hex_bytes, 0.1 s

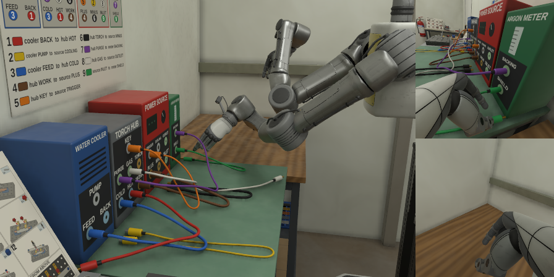R 264 214 1842, -41 91 -12, -21 3 98, 18, tips 15 27 134, 16 75 136, 7 47 80, -11 43 71. L -38 447 1490, -63 75 20, 28 -2 96, 8, tips 16 -33 134, 17 -68 135, 6 -47 81, -11 -44 71. Base. Camera 507, 0 27 96, 100 0 0

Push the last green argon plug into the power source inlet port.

801805804800800800D4C80080080080080080080080080080080080080D7FA8A38018047E6EC4800800800800800800800800800800800800800800800
